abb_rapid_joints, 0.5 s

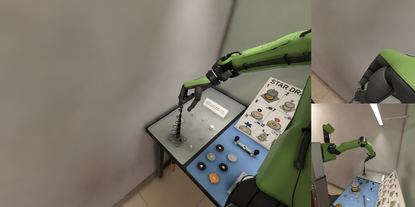R joints -39 118 90 50 117, 450 -365 245, -29 46 -84, 84 54 0, 7, tips 15 31 125, 15 63 126, 6 44 74, -10 40 66. Torso joints 723. Base. Head -27 44. Camera 123 -67 683, 64 -32 -70, -46 -89 -2
MoveAbsJ [-38.6,118.2,89.5,50.4,117.1], vmax, fine, tool0;
g_MoveTo 7.2;
Set_thumb [15.4,31.1,124.5];
Set_index [15.2,63.0,125.9];
Set_middle [6.1,43.7,74.1];
Set_ring [-9.9,40.3,66.0];
Set_torso [722.9];
Set_base [0.0,0.0,0.0];
Set_head [-27.4,43.9];

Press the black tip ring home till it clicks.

MoveAbsJ [-38.4,118.2,89.4,50.7,117.2], vmax, fine, tool0;
g_MoveTo 6.8;
Set_thumb [15.5,31.6,124.5];
Set_index [15.1,62.9,125.9];
Set_middle [5.9,43.9,73.6];
Set_ring [-9.9,40.4,66.1];
Set_torso [713.3];
